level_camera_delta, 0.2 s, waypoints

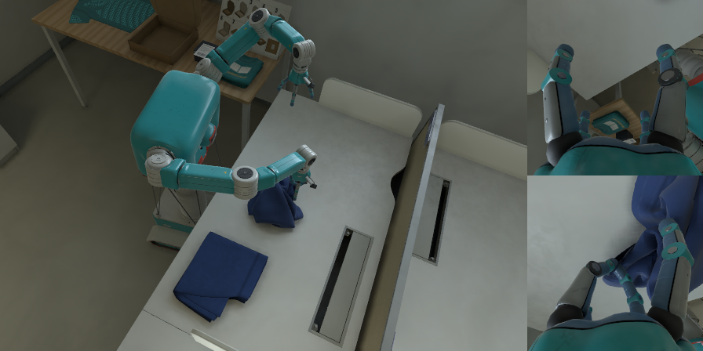R 242 1306 815, 0 100 0, -98 0 22, 0, tips 0 -4 124, 75 0 121, 0 6 121, -81 0 120. L 210 1049 1126, 0 100 0, -24 0 -97, 126, tips 0 73 123, 73 0 123, 0 -73 123, -73 0 123. Base. Camera 1392, 6 84 55, 100 -7 0

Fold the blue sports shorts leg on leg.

R502477503t500532470i500500500m500462461r496500497 L500500500 B500500500
